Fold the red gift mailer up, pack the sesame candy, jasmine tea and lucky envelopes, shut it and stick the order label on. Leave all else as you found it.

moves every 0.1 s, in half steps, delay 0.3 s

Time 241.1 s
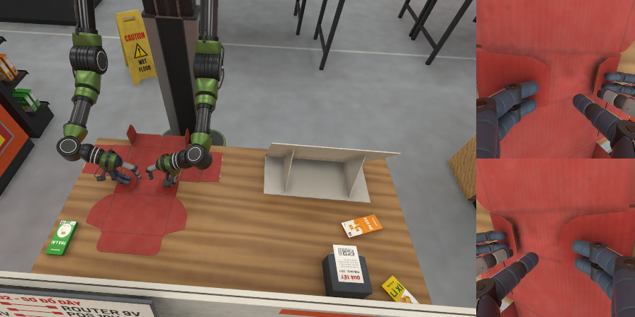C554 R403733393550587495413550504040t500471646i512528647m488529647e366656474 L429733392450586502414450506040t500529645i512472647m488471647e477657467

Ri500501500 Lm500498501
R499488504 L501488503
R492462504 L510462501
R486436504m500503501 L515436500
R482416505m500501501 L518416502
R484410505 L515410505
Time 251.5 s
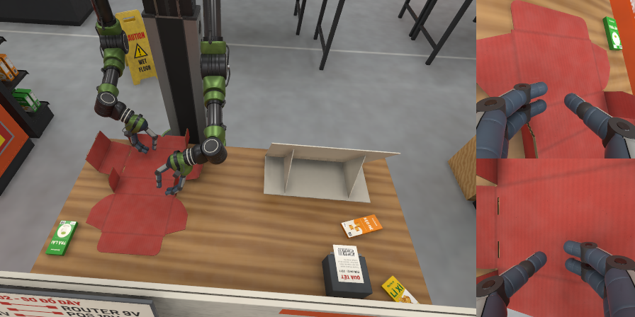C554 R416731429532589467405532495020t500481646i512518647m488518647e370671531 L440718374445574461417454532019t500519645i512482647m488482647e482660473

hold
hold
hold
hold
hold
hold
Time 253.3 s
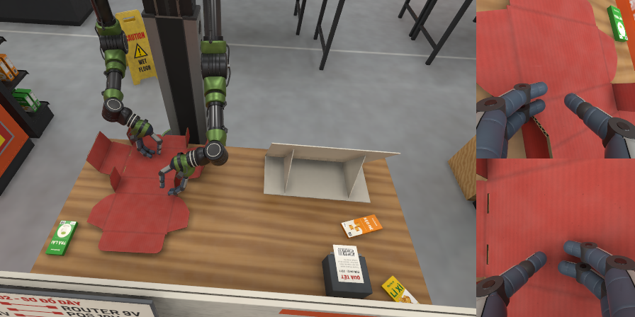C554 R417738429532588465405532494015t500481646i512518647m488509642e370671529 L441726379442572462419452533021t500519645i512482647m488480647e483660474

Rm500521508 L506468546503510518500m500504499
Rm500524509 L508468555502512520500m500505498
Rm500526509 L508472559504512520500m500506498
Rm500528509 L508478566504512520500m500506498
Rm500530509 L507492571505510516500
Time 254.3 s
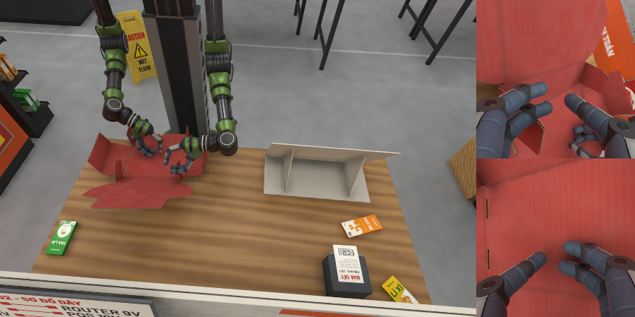C554 R417738430532588466406532494016t500481646i512518647m488510644e370671529 L443715398425558470435437542015t500519645i512482647m488492643e485666488

Rm500539507 L500526532m500482506
Rm500540507 L500526519m500479506
Rm500541506 Lm500476507
Rm500542506 Lm500472507
Rm500542506 Lm500469508
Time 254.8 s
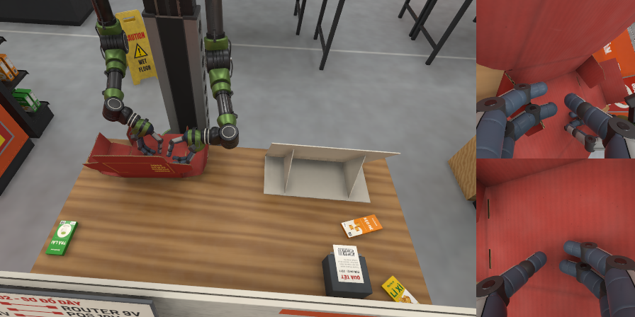C554 R417737430533588466406533494016t500481646i512518647m488511644e370671529 L444717407424558470435436541013t500519645i512482647m488496642e484668496

Rm500543506 Lm500466508
Rm500544505 Lm500463508
Rm500545505 Lm500460508
L499514504502498501500m500457507
Rm500546504 L505510516502490501500m500455507
Rm500547504 L508510528502488501500m500454506
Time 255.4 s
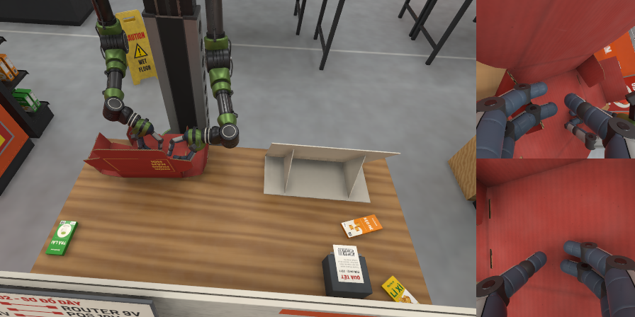C554 R418737430533588465406533494017t500481646i512518647m488512644e370671529 L444717408424558471435436541013t500519645i512482647m488495643e484669496

L509510530m500455504
Rm500547504 L506514527499494502500m500458502
Rm500547504 L504518520
Rm500547504 L501524517m500469501
Rm500547503 L498528514m500474501
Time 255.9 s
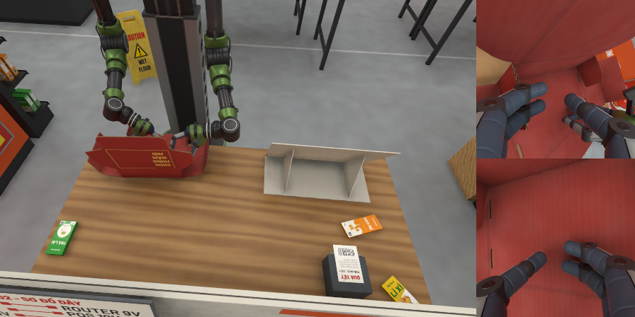C554 R418737430533588465406533494018t500481646i512518647m488514644e370671529 L446717413426559467433436537023t500519645i512482647m488476648e483670505

Rm500548503 L498528512m500477501
Lm500480501
Lm500482502
Lm500483502
Lm500484502
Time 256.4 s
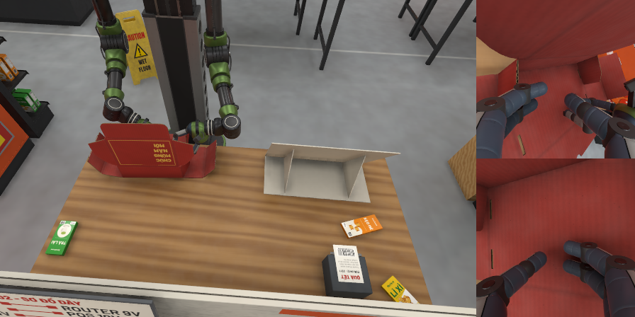C554 R418737429533588465406533494018t500481646i512518647m488515644e370671529 L447718416427558465432437538024t500519645i512482647m488473648e482671509

Lm500485501
Lm500486501
Lm500487501
Rm500545504 L490512497m500488501
L489510496503502503500m500489501
L484508497m500490501
L484508497m500491501
L484510497m500492501
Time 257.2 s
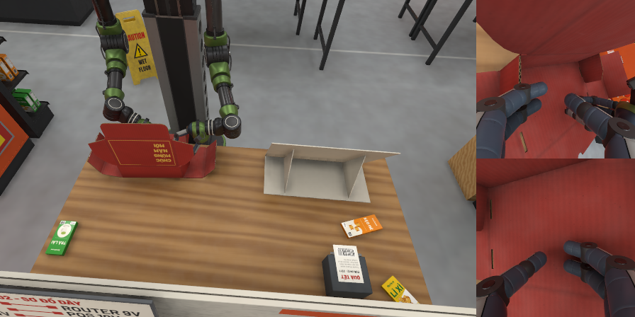C554 R418737429533588465406533494019t500481646i512518647m488516644e370671529 L447719417427559465432437537023t500519645i512482647m488476648e482671509

L485510495m500494501
Rm500544504 Lm500495501
Lm500495501
Lm500495501
Lm500495500
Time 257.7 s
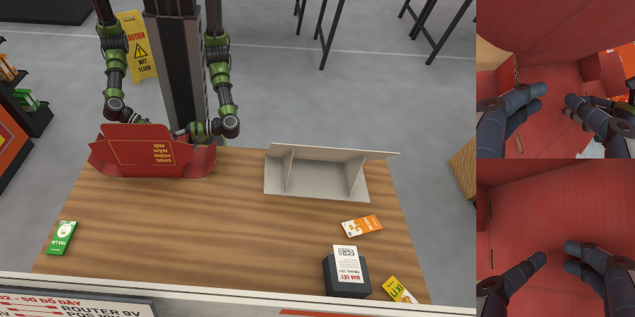C554 R418737429533588465406533494019t500481646i512518647m488516644e370671529 L445719417426559466432436537022t500519645i512482647m488477648e482671509

Lm500495500
hold
Lm500494501
Rm500543505
R495514503499496502500
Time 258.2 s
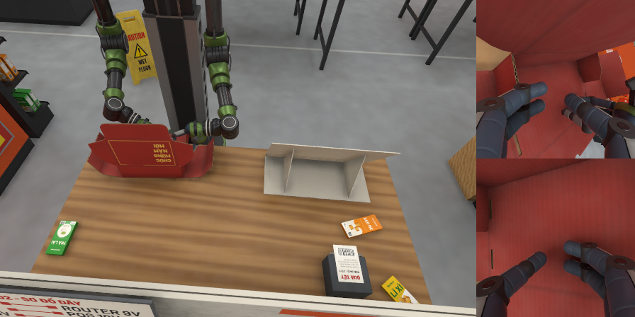C554 R418737429533588465406533494019t500481646i512518647m488516644e370671529 L445719417426558466433436537020t500519645i512482647m488481647e482671509

R498506508499488502500
R501492511499486502500
R499478510
R514468523499492496500m500537502
R540462546494492486500m500528501
R568456570491490476500m500513500 Lm500492502
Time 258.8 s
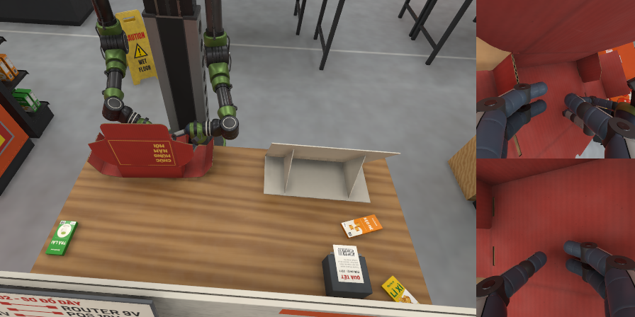C554 R418736430534588467406532490021t500481646i512518647m488521647e370671529 L445719417426558466433436537019t500519645i512482647m488483646e482671509

R587448582490488472500m500483500 Lm500492502
R594446589488486471500m500469498
R594448593488486471500m500470497
R588456599487486469500m500481497
R581466608486486464500m500490498
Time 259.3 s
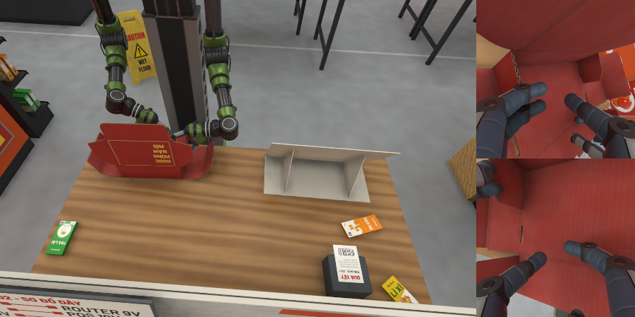C554 R429727441545582466411542483033t500481646i512518647m488544650e366670540 L444720416426558467433436537020t500519645i512482647m488481647e482671509

R578478611484484464500 Lm500495502
R583488608486482464500 Lm500495501
R576506585489482469500
R555530551
R531548520 Lm500496501
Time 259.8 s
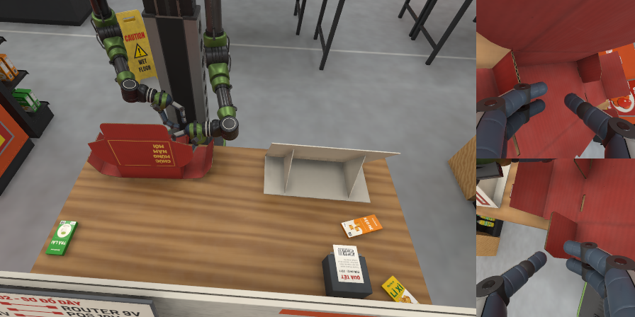C554 R447719461565567464424558469020t500481646i512518647m488518647e357667549 L444719416426558466433436537020t500519645i512482647m488481647e482671509

R513558504
R504548501
R499532502 Lm500496501
R499514502
hold
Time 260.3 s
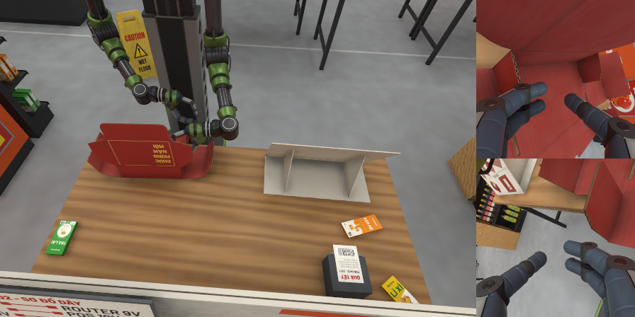C554 R456724469574558467433564463020t500481646i512518647m488518647e356668545 L444720416426558466433436537020t500519645i512482647m488481647e482671509

hold
hold
R500500485
R499498470 Lm500496501
R499490462
R500478466
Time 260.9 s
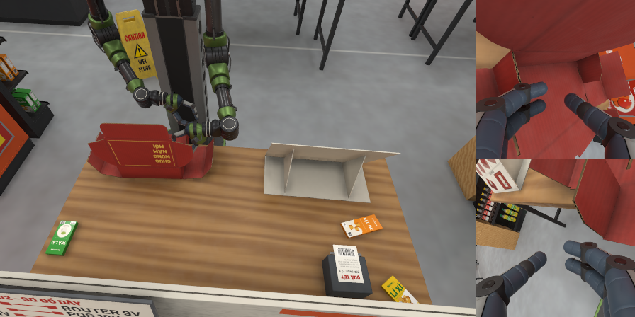C554 R456728469574558467433564463020t500481646i512518647m488518647e357668544 L444720416426558466433436537020t500519645i512482647m488482647e482671509

R498472472
R498468472 Lm500496501
R498466468 Lm500497500
R496466459
R495466450
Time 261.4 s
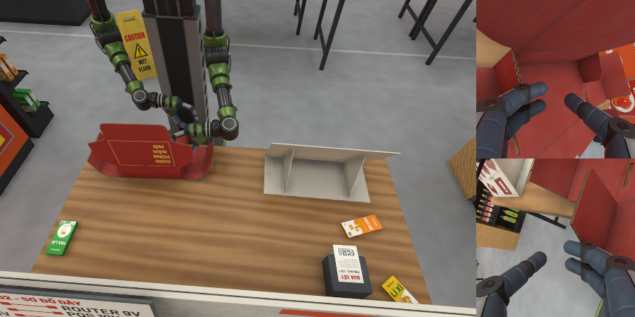C554 R456725463574558467433564463020t500481646i512518647m488518647e360669541 L444720416426558467433436537020t500519645i512482647m488481647e482671509

R494470439
R494476433 Lm500501500
R494482427 Lm500503500
R491490428
R493494431
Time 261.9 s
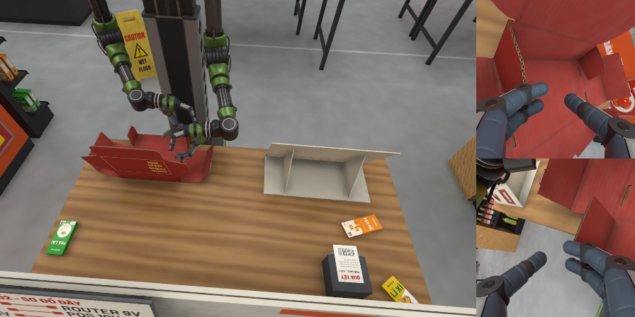C554 R455719453575558467433564462020t500481646i512517646m488518647e365670537 L444720416426558467433436537021t500519645i512482647m488479647e482671508

R492500434
R492504439
R493510443
R493512449
R496510465
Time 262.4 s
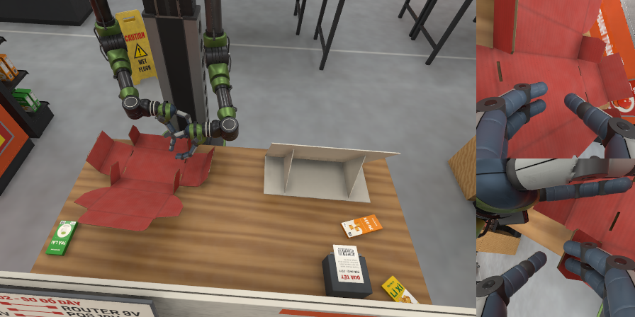C554 R454717440575558467433565462020t500481646i512518647m488518647e369671529 L444720416426558467433436537020t500519645i512482647m488482647e482671509

R497504482
hold
hold
hold
R478504489506510513500 L500484468497500497500
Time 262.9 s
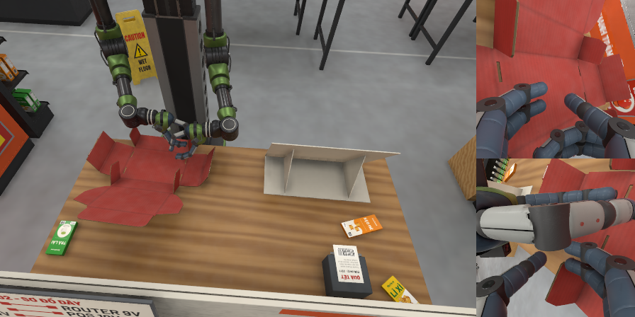C554 R453719431575558467433564462020t500481646i512518647m488518647e372671520 L444720416426558467433436537020t500519645i512482647m488482647e482671509

R459508478511518525500 L502468435494502494500
R445516474516526535500 L498446407497506491500
R440524479518530537500 L499434399501508490500
R434534483517532539500 L507434393504506489500
R428540483517532539500 L512446390502502486500
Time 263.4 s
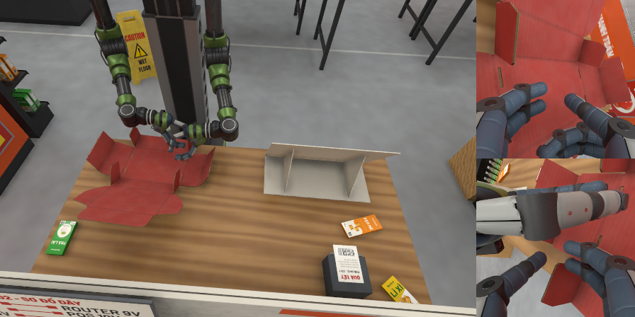C554 R450720429570563466429562467020t500481646i512518647m488518647e372671521 L444718413426558466432437538020t500519645i512482647m488482647e483670506

R419544483517532539500 L496474394499504489500
R418546482516530536500 L474498404498506493500
R437550488512522527500 L469508433499508496500
R463554492 L478508464
R485552500 L489502488
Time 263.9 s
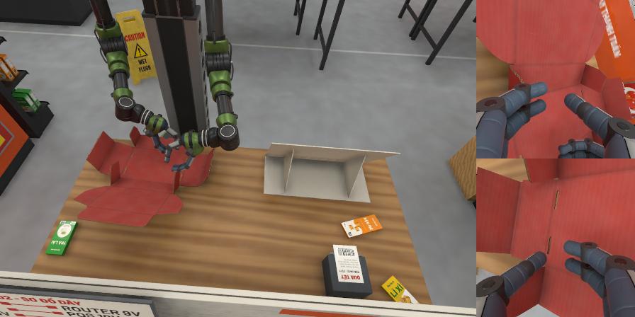C554 R437727425543582463410543490020t500481646i512518647m488518647e371671524 L446708391430564469429442540020t500519645i512482647m488482647e485665485

R495544503
R499528504
Rm500504502
Rm500508504
Rm500512505
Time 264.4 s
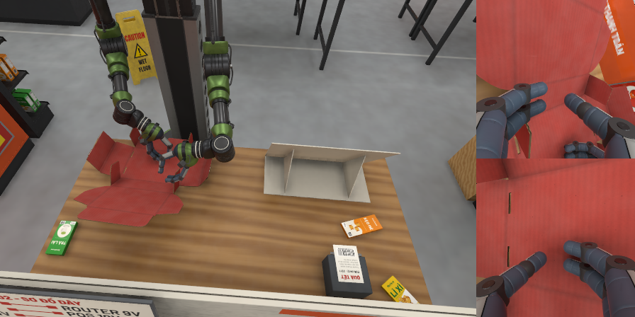C554 R428737423530588463405532501017t500481646i512518647m488513644e371671523 L442709382430566472430443543020t500519645i512482647m488482647e485660474

Rm500514506
Rm500516507
Rm500518507
Rm500520508 L500502500
Rm500521508 L502516492
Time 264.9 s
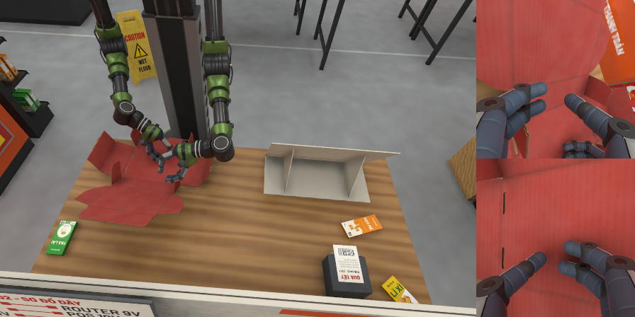C554 R428738423530588464405532501016t500481646i512518647m488510643e371671523 L442709383430566471429443543020t500519645i512482647m488482647e485660474

Rm500523508 L503532484
Rm500524508 L504542482
Rm500526508 L502542488
Rm500528508 L501532503499500502500
Rm500529508 L503518518501502503500
Rm500531508 L506504527500504506500
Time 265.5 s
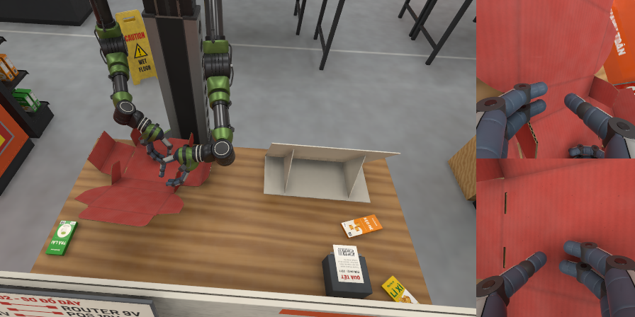C554 R428738423530588464405532501016t500481646i512518647m488511643e371671523 L442714380430565472430443543020t500519645i512482647m488482647e485658470

Rm500532508 L508494534501506509500
Rm500534508 L510490541503506511500
Rm500535507 L510488549502508513500
Rm500536507 L509492557502508513500m500499500
Rm500537507 L510496562
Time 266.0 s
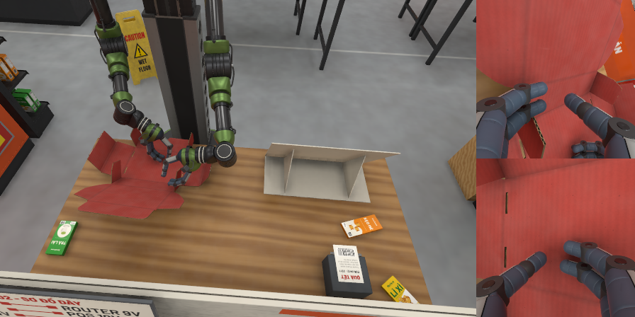C554 R428737423530588464405532501017t500481646i512518647m488512644e371671523 L443716385426562474433440544019t500519645i512482647m488483647e486658471

L508502561
Rm500538506 L508508559m500498500
Rm500539506 L506516554
Rm500540506 L506522548
L502524534
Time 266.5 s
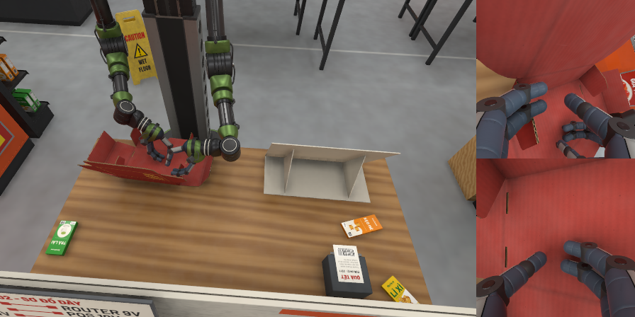C554 R428737423530588464405533501017t500481646i512518647m488512645e371671523 L445715396422558476438436546019t500519645i512482647m488483646e486663480

Rm500541505 L500520519m500497501
Rm500541505 L499516508m500496501
Rm500542505
Lm500493503
Rm500542505 Lm500491503
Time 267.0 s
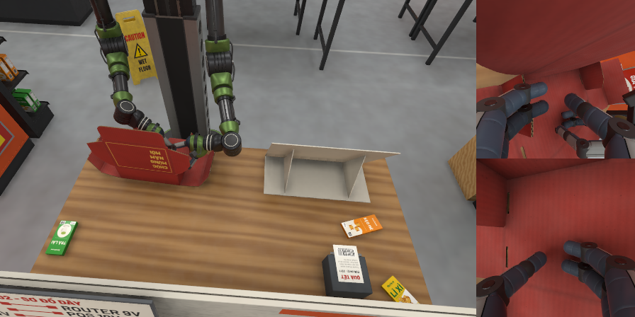C554 R429737423530588464405533501018t500481646i512518647m488514645e371671523 L446719402422558476438436546018t500519645i512482647m488486645e486665486

Rm500543504 Lm500489504
Lm500488503
R497516503m500544504 Lm500487504
R501506504499500502500m500544504 Lm500486504
R501492504m500544504 Lm500485504
R500476506
R510468522497496495500 Lm500484504
R530466550492492485500m500528501 Lm500483504
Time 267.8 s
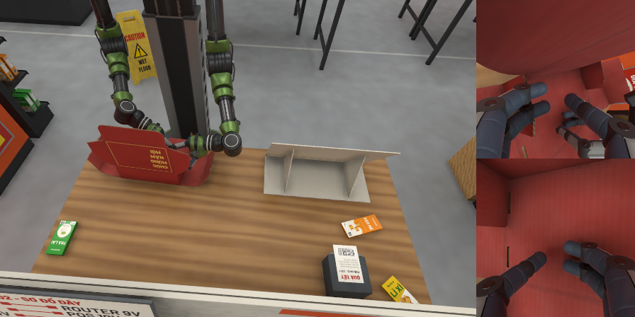C554 R429736423530588464405532501020t500481646i512518647m488518645e371671523 L446719402422558476438436546017t500519645i512482647m488487646e486665486

R550466579486488477500m500513500 Lm500482504
R563464598482486471500m500500501 Lm500481504
R567462605483486469500m500472499 Lm500480504
R567460605483486469500m500467498 Lm500479504
R571462600483484467500m500472496 Lm500479504
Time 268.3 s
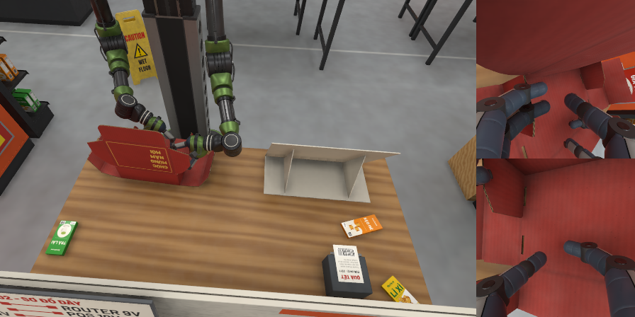C554 R434730431537584461408539496038t500481646i512518647m488554650e368671532 L446719402422559477438436546017t500519645i512482647m488487646e486666486

R579462594483484467500 Lm500478504
R589466583483484467500m500494499
R596470573484484470500 Lm500477504
R587490555487486475500
R562518530 Lm500477504
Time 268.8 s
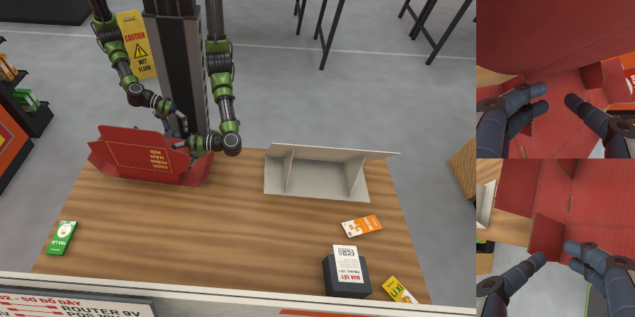C554 R449722451558569457419556482021t500481646i512518647m488520647e359669542 L446718402422558477438436546018t500519645i512482647m488485646e486665486

R534544511 Lm500476504
R515556500
R504548499 Lm500475504
R500530500500500500500
Lm500474504
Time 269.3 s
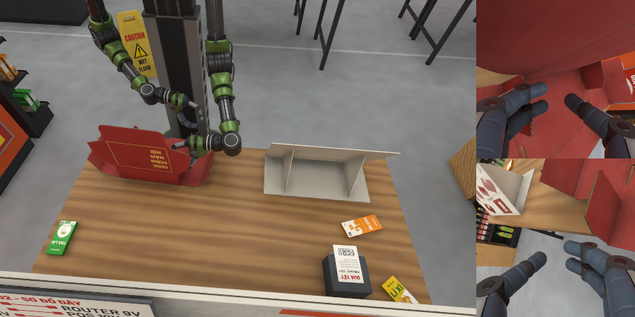C554 R463723459569558457428564472020t500481646i512518647m488519647e360670538 L446718402422558476438436546018t500519645i512482647m488485646e486666486

Lm500474503
R500502500
Lm500473503
hold
hold
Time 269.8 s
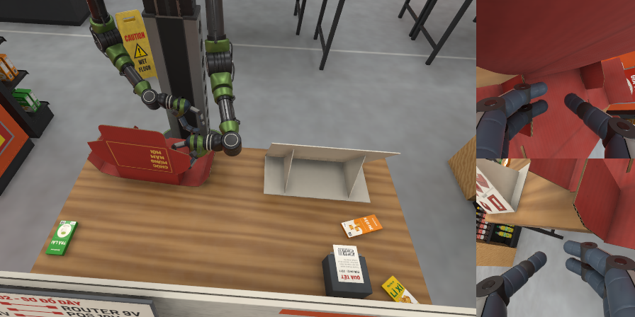C554 R463728459569558457429564472020t500481646i512518647m488519647e361670536 L446718402422558476438436546019t500519645i512482647m488484646e486666486

R499500485
R496498472
R496490465 Lm500473504
R495478469
R496470472
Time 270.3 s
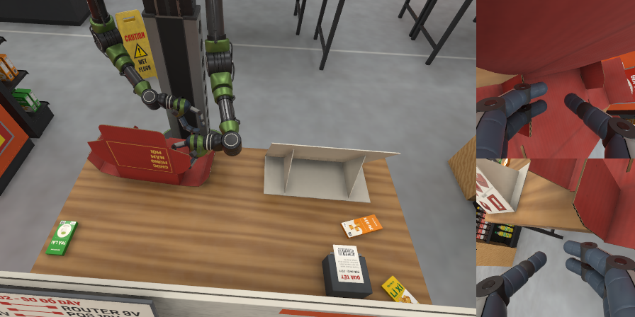C554 R463728458569558457429564472020t500481646i512518647m488519647e362670536 L446718403422559476438436546019t500519645i512482647m488483646e486666486

R495466471
R493466464
R491464455 Lm500473503
R490466446
R488470438i500504501
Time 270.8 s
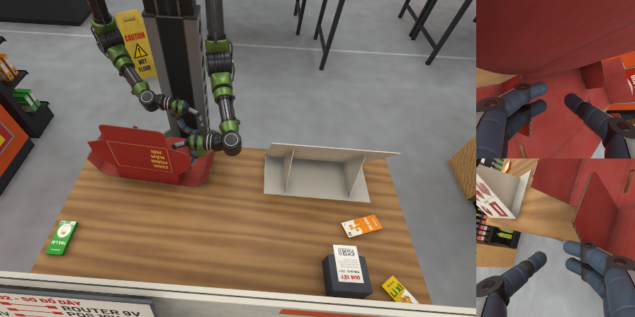C554 R462724452569558457429564472020t500481646i512517646m488519647e363670535 L446718403422559476438436546020t500519645i512482647m488482647e486666486

R487478429i500506502
R486484424i500508502
R489492442i500509503
Ri500509503 Lm500474503
Ri500509502m500505501
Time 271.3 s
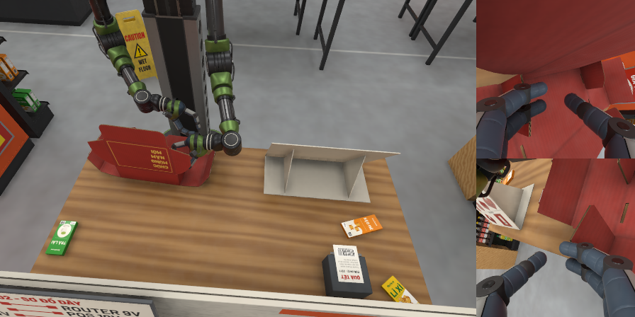C554 R460717442569558457429564472017t500481646i512513645m488517647e367671530 L446718402422558476438437546020t500519645i512482647m488482647e486665486

Ri500509503m500507502
R499506496i500510502m500508502
Rm500508502
R502506494500504506500i500510502m500509502 Lm500475503
R503506490500512519500i500511503m500510503
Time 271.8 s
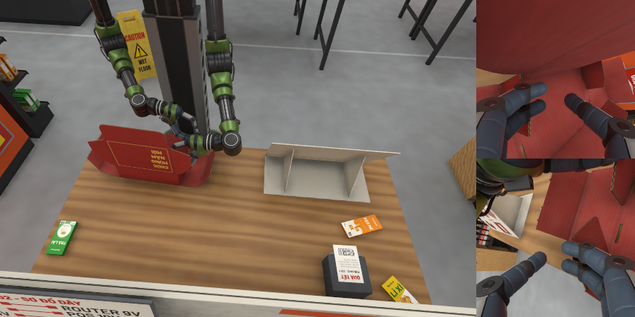C554 R459716436569558457429564472017t500481646i512515646m488514645e369671528 L446718402422558476438437546020t500519645i512482647m488482647e486665486

R504506487499518529500m500510503
R504506482497522537500m500511503
R502504475491524535500
R498506468486522531500i500511503m500512504
R494508460482516524500i500509502m500512504
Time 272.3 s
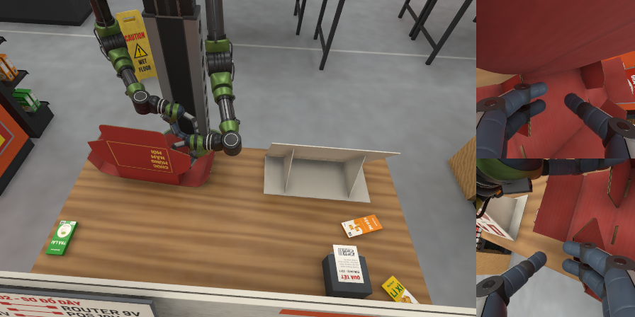C554 R460716435563563454423559475018t500481646i512517646m488515645e368671529 L446718402422558476438437546020t500519645i512482647m488482647e486665486

R491510457481510515500m500513504 Lm500476504
R487516454482504509500i500503500
R486520451484502505500i500494499m500514504
R486526451489500503500i500492498
R489530455
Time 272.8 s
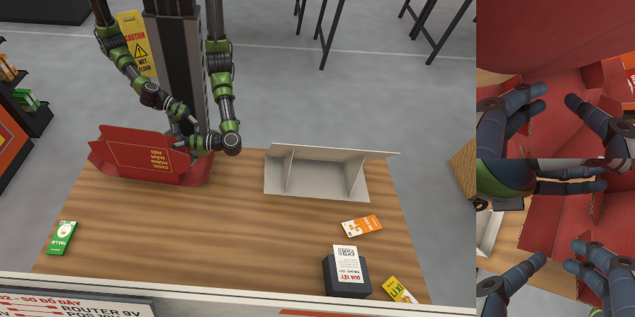C554 R459716428542568440410540482023t500481646i512526649m488516646e369671527 L446718402422558476438437546020t500519645i512482647m488482647e486666486

R491528463i500496499
R495522477m500510502 Lm500475503
R497516491500500500500 L497512501m500475503
Rm500510502
hold
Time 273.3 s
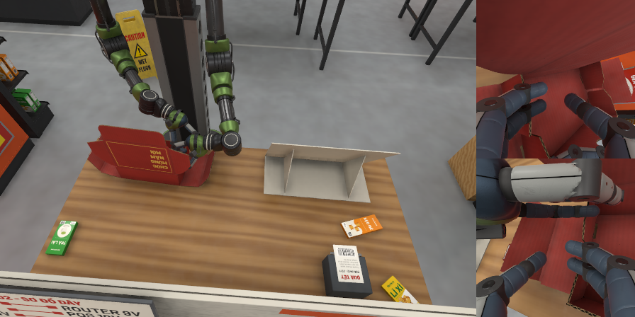C554 R456718419541564435409537479021t500481646i512519647m488519647e372671522 L446718402422558476438437546020t500519645i512482647m488482647e486666486

Rm500510502
R499512502501498498500 L497512503
R501512503498490493500 L496512513506500502500m500475502
R501510504494482487500 L492512525511500504500
R500510506492480487500 L495514530520498502500
R500508506494482487500 L496516532529496501500m500479502
